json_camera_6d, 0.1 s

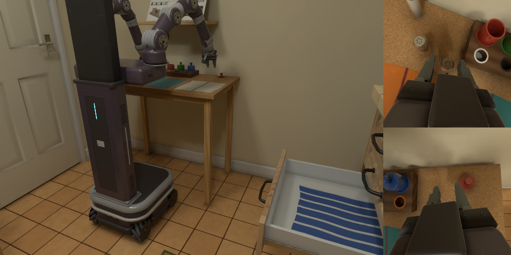R 137 -431 1811, 19 47 86, 96 10 -27, 38. L -292 -436 1923, 19 46 87, 96 9 -26, 57. Base. Camera 1167, -2 -92 -38
{"right": {"position": [0.137, -0.431, 1.811], "rotation": [0.214, -0.879, 0.426, 0.957, 0.101, -0.271], "gripper": 0.038}, "left": {"position": [-0.292, -0.436, 1.923], "rotation": [0.201, -0.885, 0.421, 0.960, 0.093, -0.264], "gripper": 0.057}, "base": [0.000, 0.000, 0.000]}

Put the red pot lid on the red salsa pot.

{"right": {"position": [0.172, -0.420, 1.808], "rotation": [0.252, -0.874, 0.415, 0.941, 0.121, -0.316], "gripper": 0.041}, "left": {"position": [-0.290, -0.432, 1.929], "rotation": [0.202, -0.884, 0.421, 0.960, 0.093, -0.265], "gripper": 0.057}, "base": [0.000, 0.000, 0.000]}
